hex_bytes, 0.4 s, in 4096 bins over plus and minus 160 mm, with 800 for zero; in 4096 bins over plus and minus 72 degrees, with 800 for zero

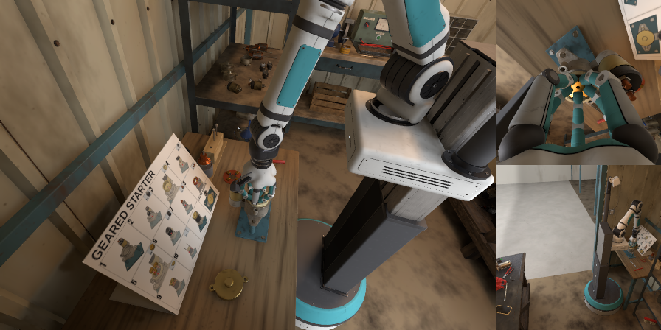R 72 574 449, 0 100 -1, 13 1 99, 17, tips 0 -17 146, 15 -5 146, 9 14 146, -10 13 147, -16 -5 147. Camera 1498, 6 70 72, 100 -8 0

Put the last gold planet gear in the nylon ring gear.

801807803800800800DE68007D480C8357F380882183480B7DF82880C7C97F2814
